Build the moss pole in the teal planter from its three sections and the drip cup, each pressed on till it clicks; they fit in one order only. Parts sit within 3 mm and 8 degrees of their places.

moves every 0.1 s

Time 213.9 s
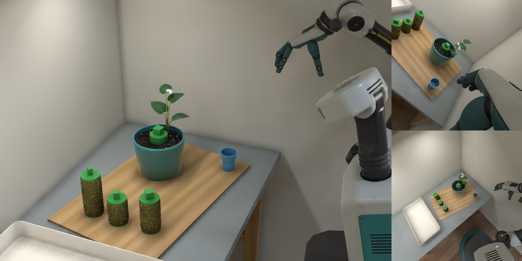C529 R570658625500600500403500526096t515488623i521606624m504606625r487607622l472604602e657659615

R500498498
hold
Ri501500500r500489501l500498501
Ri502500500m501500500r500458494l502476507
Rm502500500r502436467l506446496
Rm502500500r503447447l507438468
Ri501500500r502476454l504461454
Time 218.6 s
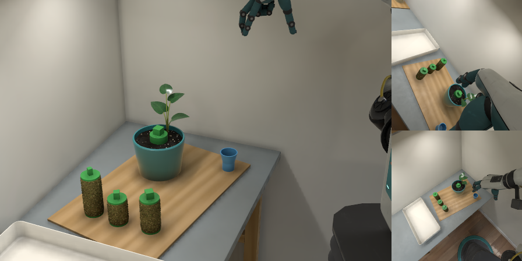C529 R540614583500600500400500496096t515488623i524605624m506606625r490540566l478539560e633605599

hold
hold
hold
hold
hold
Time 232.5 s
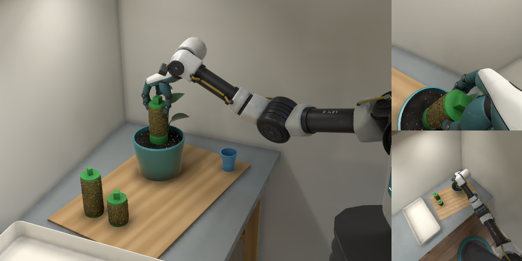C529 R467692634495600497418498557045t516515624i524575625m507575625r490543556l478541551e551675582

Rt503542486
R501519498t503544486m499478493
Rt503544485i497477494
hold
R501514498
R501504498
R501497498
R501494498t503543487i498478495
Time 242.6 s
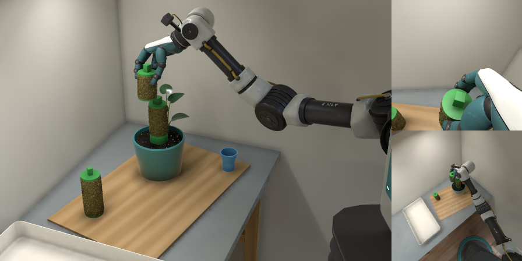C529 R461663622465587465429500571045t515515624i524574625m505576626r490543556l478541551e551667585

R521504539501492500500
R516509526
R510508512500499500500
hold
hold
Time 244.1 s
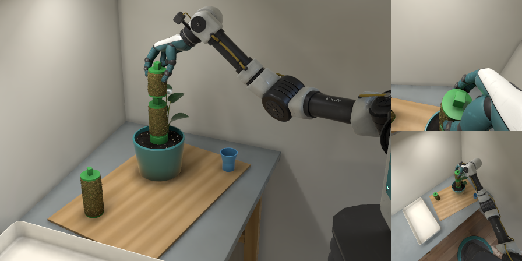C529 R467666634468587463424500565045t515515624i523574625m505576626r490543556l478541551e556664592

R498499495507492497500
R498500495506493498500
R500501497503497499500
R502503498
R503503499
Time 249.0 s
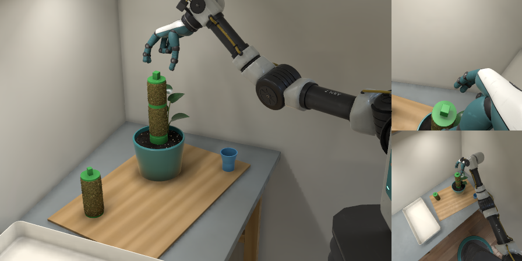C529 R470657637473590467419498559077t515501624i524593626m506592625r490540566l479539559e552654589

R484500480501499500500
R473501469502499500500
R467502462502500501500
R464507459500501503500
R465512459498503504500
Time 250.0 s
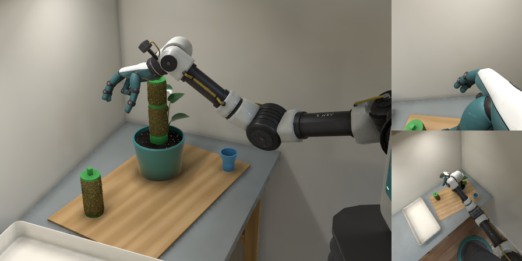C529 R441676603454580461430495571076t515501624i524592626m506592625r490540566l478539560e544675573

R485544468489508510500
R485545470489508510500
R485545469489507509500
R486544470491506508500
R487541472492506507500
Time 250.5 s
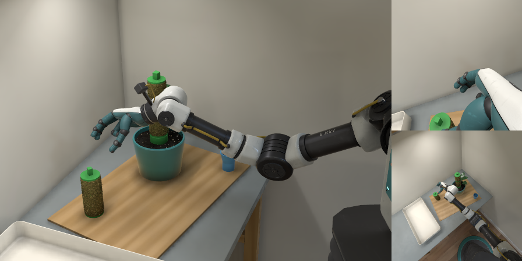C529 R433698588438564455440499580076t515501624i524592626m506592625r490540566l478539560e550693564

R489534477494504506500
R492524483496503504500
R496512491
hold
R501498499
hold
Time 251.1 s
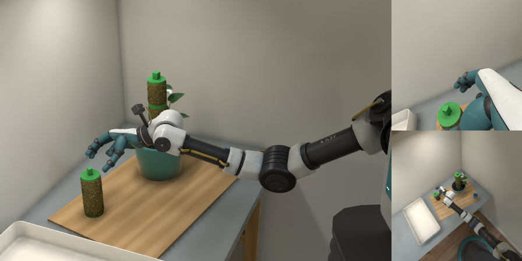C529 R429707583434559454443500582076t515501624i524592626m506592625r490540566l478539560e550697558

hold
R498506497t500505501m500498500
R495515495t500513501i500495501m500494500r500500498l501501498
R492523493t500506500i500498500m500498500r499500500l501500499
R491525493t500513499i500494500m500494499r500500498l500500498
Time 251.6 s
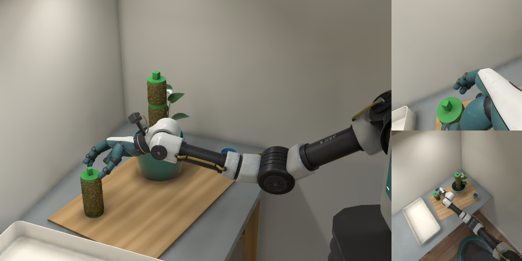C529 R427714581434559454443500582064t515510625i524589626m506589625r490540565l479539559e549697555

R492524493t500494499i500500499m500501500r500500501l500500501
R494518494
R497508496t500491500
R500502498r500500501
hold
hold
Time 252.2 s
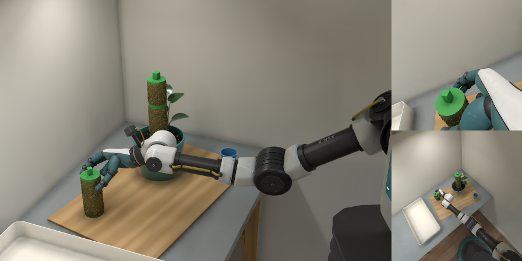C529 R424721579434559454443500582070t515504624i524589625m506589625r490540566l479539560e546695552

hold
hold
hold
R501497499
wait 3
Rt500513500i500488500m500488500
Ri500487500
Rt500512500i500488500m500488500
Rt500510500i500494500m500493500
Rt500507499i500497500m500496499l500500499
Rt502524495i499489498m500489496r500500497l500500498
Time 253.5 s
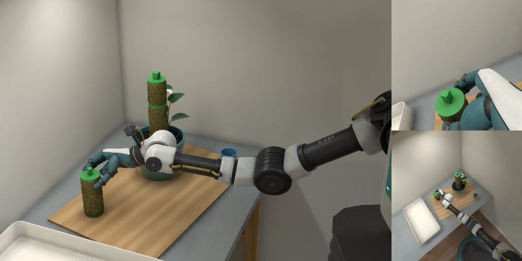C529 R424721579434559454443500582049t515514625i524578626m506578626r490540566l479539560e546695552

Rt503539488i498481496m499481493l501500497
Rt504543486i498479495m499480493r500500497
Rt504544485i498476494m499477493r500500497l501501497
Rr500500497
Rl500500498
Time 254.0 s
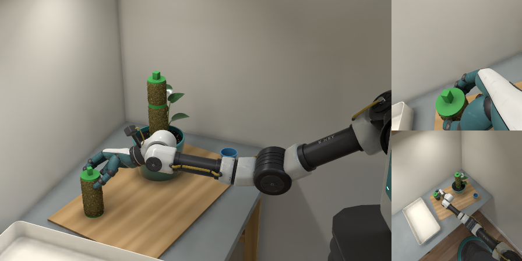C529 R424721579434559454443500582046t515516624i524577625m506577625r490540561l479540555e546695552

Rr500500497l500500498
hold
R502496500t504542486i497478495m500479493r500501497l500501498
R505487503500502500500
R509475507500505501500t504540487l500501498
R514462512500508501500i498479495m499480494r499501499
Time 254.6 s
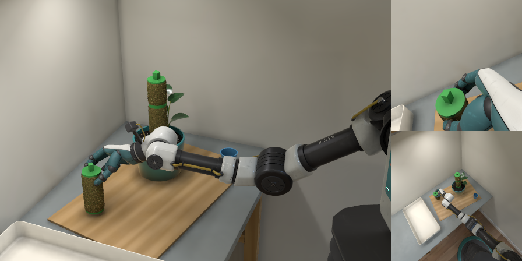C529 R425717581432559456445500584046t515516625i523577625m506577625r490541558l478541552e548697553

R518455517500511500500
R520450520500512500500t503539487r500501499l500501499
R520450520500513500500m500480494r500501499
R520449520500514500500
R519449519500514500500
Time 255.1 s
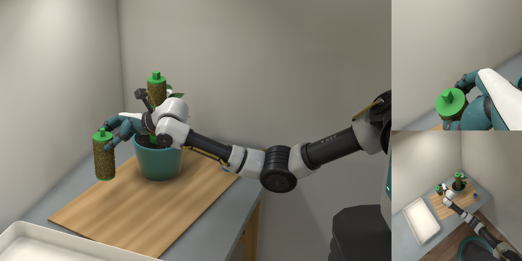C529 R434694591424559471464500593047t515516624i523577625m506577625r490542556l478542551e551698558

R519448519500514500500
R519447519500514500500t504540487r500501500
R519448518500514500500
R518448518500514500500
R518448517500514500500
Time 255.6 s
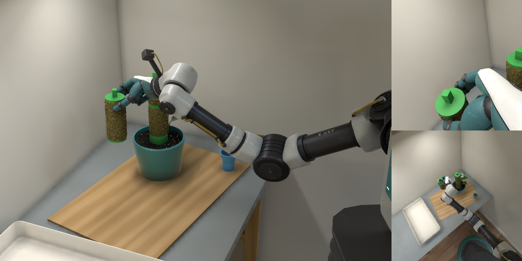C529 R443669602420559490488500599047t515516624i524577625m506577625r490543556l478542551e546690561

R518448517500514500500
R518447517500515499500
R518447518500515499500
R519448518500516500500
R520450519501516500500
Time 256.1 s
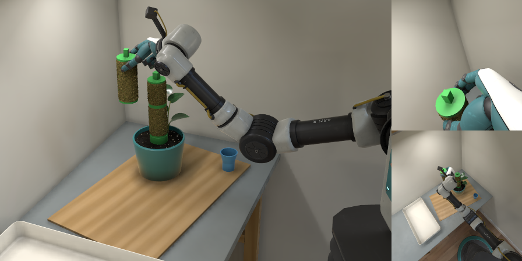C529 R451645612420559510513501599047t515516624i524577625m506577625r490543556l478542551e537675561

R523455523501517500500
R526461527500517500500
R529477531500517500500
R529492532500515500500
R525504527500511500500
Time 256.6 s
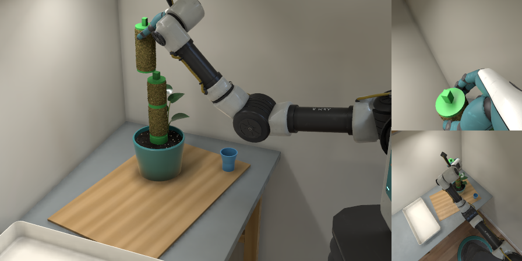C529 R464630628426559532540500591047t515516624i524577625m506577625r490543556l478542551e535663564

R518509519500507500500
R510507509
hold
hold
hold
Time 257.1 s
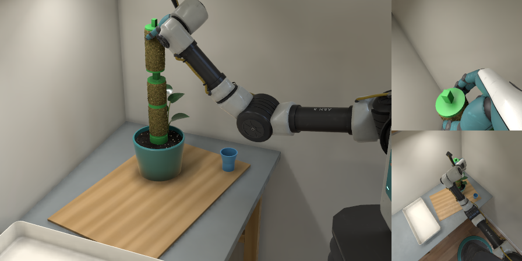C529 R468633633428559537546501589047t515516624i524577625m506577625r490543556l478542551e537665567

hold
R502499499
R502500500500499499500
R502502500
R502502499
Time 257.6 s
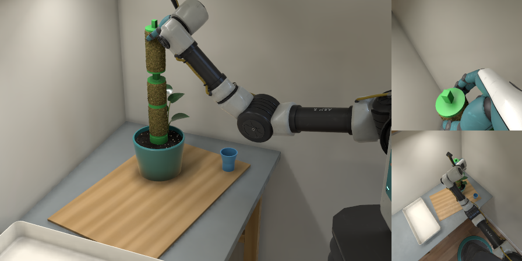C529 R468635634429560536545500589047t515516624i524577625m506577625r490543556l478542551e538666568

R502503498
R501503498
R501505499
R501506499
R502504499
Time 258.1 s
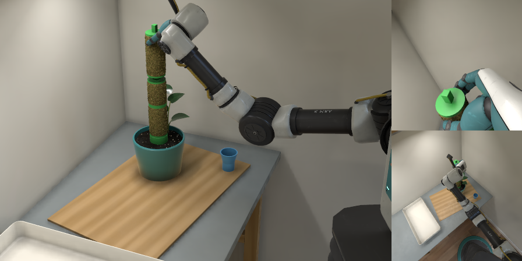C529 R468638634429560536545500589047t515516624i524577625m506577625r490543556l478542551e539669568

hold
hold
hold
R501503498
R501508498
R501512499
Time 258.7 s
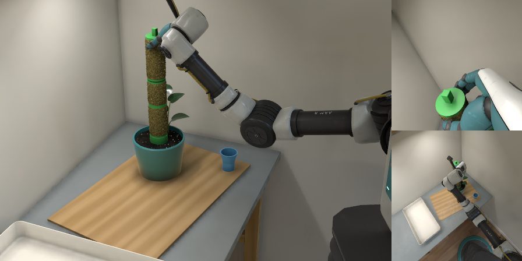C529 R468641633429560536545500589047t515516624i524577625m506577625r490543556l478542551e540671569

R502511499
R501512499500500499500
R500514499
R498515500t500540487i497478495
hold
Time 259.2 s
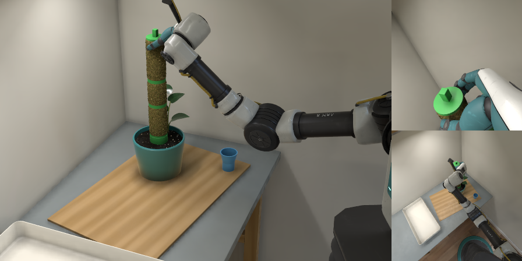C529 R469642633428558537545499589046t520515624i525577625m507577625r490543556l478542551e542674570

R498513500t500540487i497479495
hold
hold
R498505500
R498497500t498539488
R498494500
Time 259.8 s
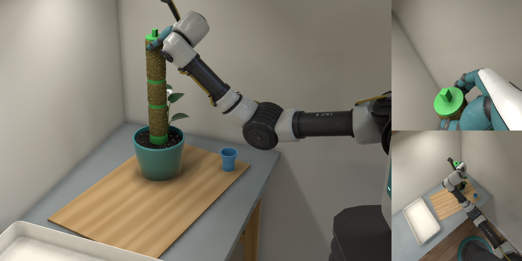C529 R469641634429560536545499589046t518515624i525577625m506577625r490543556l478542551e541673569

R500493499
R501493498
Rt503540488
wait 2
R502496499t502521496i499489498m500490497
R502497499t500501500i500500501m500499500
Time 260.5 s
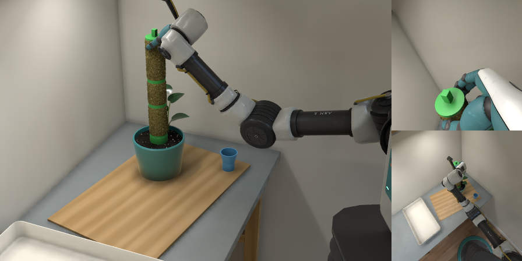C529 R468641634429561536545500589047t517515625i524577625m505577625r490543556l478542551e540671569

R502498499t500498500i500502500m500502500
R502497498t500497500i500504500m500504500
R505492496t500490499i500510499m500511500r500499502l500499501
R510484494t500484499i500517500m501518500r500500504l501498505
R515476491t499489500i500511500m501511500r500498506l500498503
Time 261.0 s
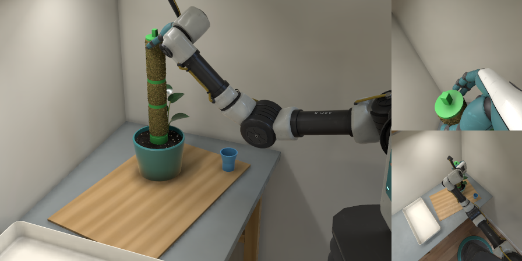C529 R470638633429560536545500589068t516505624i524587625m505588625r490542558l478541552e540670569

R518472490t499496500r500499503l501498506
R516474491r500497504
R513480493t500502500r500498503l501499504
R507488495t500501500r500499503
Rr500500502
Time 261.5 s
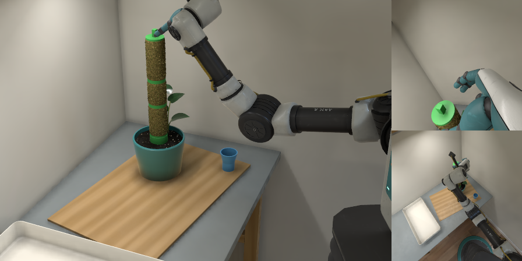C529 R476628630429560536545500589077t515501624i524592625m506593625r490539564l479539558e538666569

Rl500500501
Rr500501501
hold
R505503498
R512512498500501500500
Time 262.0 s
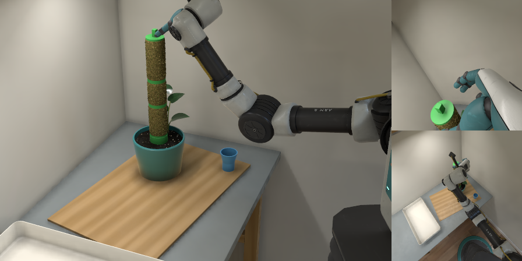C529 R477629629429560536545500589077t515501624i524592625m506593625r490540566l479539560e539667569

R519525498500502500500
R524537499501503500500
R526545499501503500500
R526547499501503500500
R526548499500503500500
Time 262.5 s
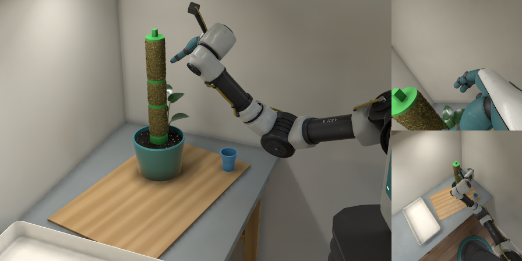C529 R489650630431559541550499587077t515501624i524592625m506593625r490540566l479539560e554684579

R525549499500503500500
R526549500500504500500
R525548500500504500500
R525548499500504499500
R525548499499504498500
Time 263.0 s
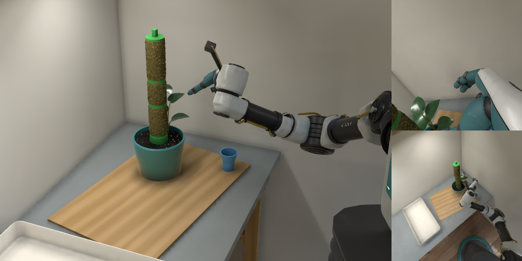C529 R501675630433559546555498583077t515501624i524592625m506593625r490540566l479539560e582692592

R526548499498505498500
R525547500497505498500
R525548500497505497500
R525548500497506496500
R525548499496506496500
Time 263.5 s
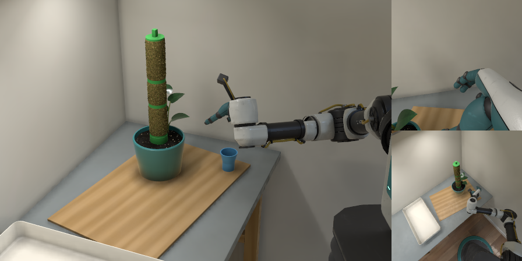C529 R513698631440563549562499579077t515501624i524592625m506593625r490540566l479539560e602688600

R524548499495506496500
R523547500496506496500
R523546501496506496500
R519541501496505496500
R514532501497504497500
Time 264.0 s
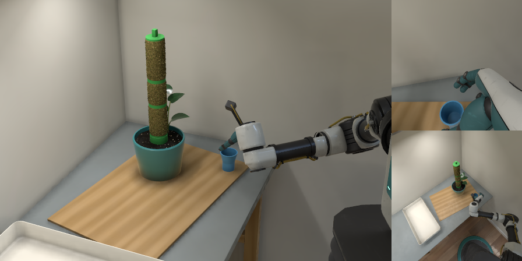C529 R525721632449570550569500572077t515501624i524592625m506593625r490540566l479539560e610694596

R508521500
R503509499499501499500
hold
hold
R500498499
R500499500t500501500
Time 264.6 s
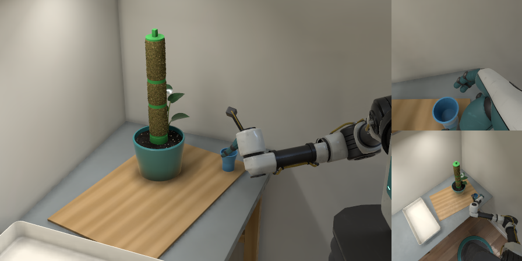C529 R527727632451572549571500571077t515501624i524592625m506593625r490540566l479539560e611698594

R498507501t500509501i499496500m500496500l500500499
R495516503t500503500i500497500m500497500l501500500
R493525505t500511501i499495501m500495500r500500499l500500499
R492528506t500499500i500499500m500499500r500500501l500500501
R493526506t500498500
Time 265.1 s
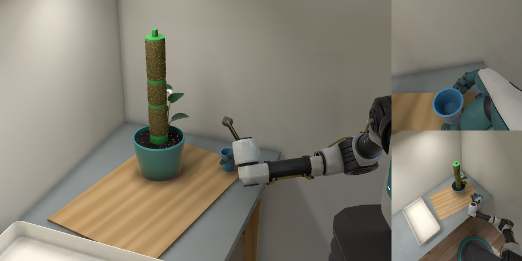C529 R524738635451572549571500571065t515508625i523588626m506588625r490540566l479539559e609705587

R494520504i500501499r500500501
R497510502
Ri500501500
R501499499
hold
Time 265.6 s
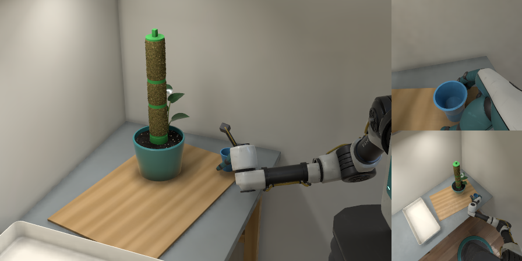C529 R523742636451572549571500571070t515505625i523589625m506589625r490540566l479539560e607709583

hold
R500498499
hold
R499498500
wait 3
Rt500510500i500488500m500488500
hold
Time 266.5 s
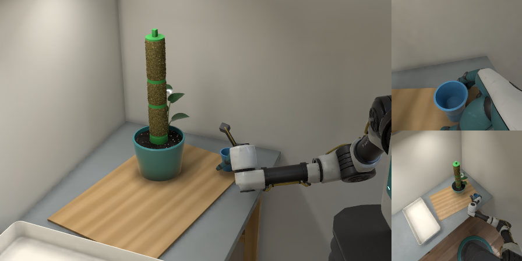C529 R523742636451572549571500571066t515506625i523587626m506587625r490540566l479539560e607709583

Rt500510500i500489500m500488500
Rt500509500i500488500m500488500
Rt500509500i500488500m500488500
Rt500509500i500488500m500489500
Rt500503500i500494500m500500499
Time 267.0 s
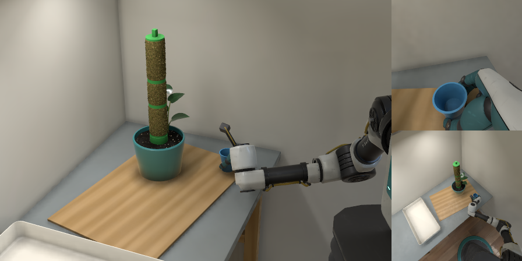C529 R523742636451572549571500571035t515518625i524568626m506569626r490540566l479539560e607709583

Rt500509498i500497499m500496498r500500499l500500499
Rt502527492i499490496m500489495r500500497l501500497
Rt504541484i497482493m499481492
Rt505542483i497479493m499479491r500500497
Rt504542483i497477492m499477490r500500497l501500497
